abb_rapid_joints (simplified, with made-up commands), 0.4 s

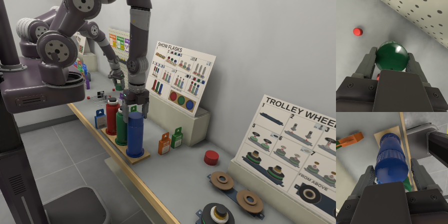R joints 21 31 14 136 50 -1 25, 288 -279 205, -2 0 -100, -99 11 2, 78. L joints 21 66 30 46 -1 21 1, 579 389 78, 26 10 -96, 37 -93 0, 63. Torso joints 853. Base. Camera -95 -855 598, 63 63 -46, 74 -66 10
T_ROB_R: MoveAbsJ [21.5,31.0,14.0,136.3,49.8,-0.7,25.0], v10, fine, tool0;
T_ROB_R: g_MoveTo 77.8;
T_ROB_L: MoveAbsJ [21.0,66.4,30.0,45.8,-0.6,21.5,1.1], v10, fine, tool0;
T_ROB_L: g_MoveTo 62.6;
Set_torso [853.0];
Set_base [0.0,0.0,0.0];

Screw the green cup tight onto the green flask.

T_ROB_R: MoveAbsJ [21.1,31.3,12.8,137.6,34.6,-2.0,-11.3], v20, fine, tool0;
T_ROB_L: MoveAbsJ [13.9,43.6,42.3,65.6,-2.0,12.8,2.3], v300, fine, tool0;
T_ROB_L: g_MoveTo 52.3;
Set_torso [851.2];
Set_base [0.0,-0.1,0.0];
